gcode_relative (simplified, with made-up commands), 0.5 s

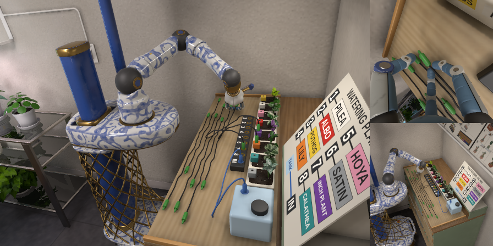R 453 281 43, -3 56 -83, 6 -82 -56, 27, tips 0 -44 147, 9 5 147, -9 5 147. Base. Camera 622 -910 661, -31 81 -50, 95 29 -11

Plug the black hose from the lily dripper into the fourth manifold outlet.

G91 G1 X-0.8 Y-2.2 Z5.0 A10.8 B1.0 C0.3 S27.0
